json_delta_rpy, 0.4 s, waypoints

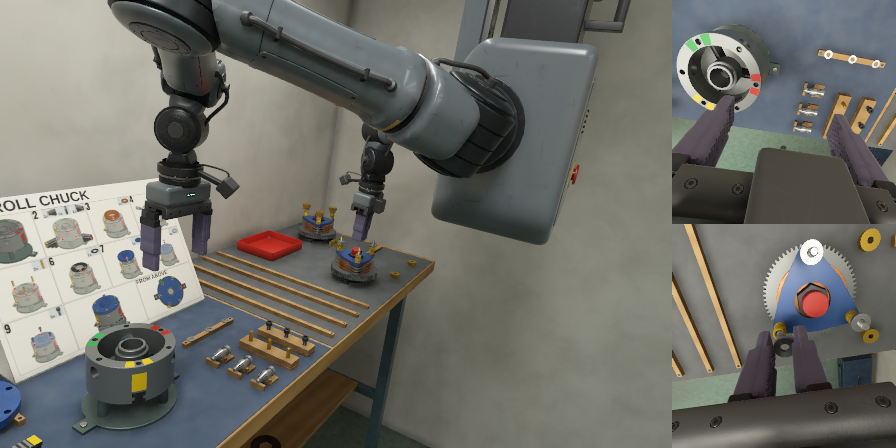R 380 -298 999, 7 0 -100, 1 -100 0, 21. L 447 294 1074, 0 0 -100, 0 -100 0, 94. Base. Camera -107 831 1376, 43 -86 -28, -87 -48 14

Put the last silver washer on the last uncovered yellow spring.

{"right": {"position": {"x": -3.0, "y": 7.5, "z": -13.4}, "rotation": {"roll": 0.2, "pitch": 4.4, "yaw": -0.1}, "grip": 0.11}, "left": {"position": {"x": -0.2, "y": -0.3, "z": 0.2}, "rotation": {"roll": -0.1, "pitch": 0.0, "yaw": 0.0}}, "base": {"forward": -0.1, "left": 0.0, "turn_left": 0.0}}
